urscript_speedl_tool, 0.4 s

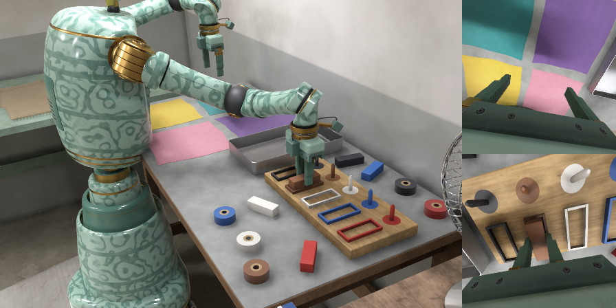R 142 633 1084, -1 100 -1, 41 -1 -91, 27. L -98 488 1621, 0 100 0, 41 0 -91, 110. Base. Camera 689, -3 45 89, 100 8 0

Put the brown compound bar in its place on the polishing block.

speedl(in_tool([0.000, -0.001, 0.010, -0.01, 0.02, -0.02]), a=5) # right
rq_move(203) # right
speedl(in_tool([0.000, 0.000, 0.000, 0.00, 0.00, 0.00]), a=5) # left
rq_move(0) # left
set_base([0.000, 0.000, 0.000])
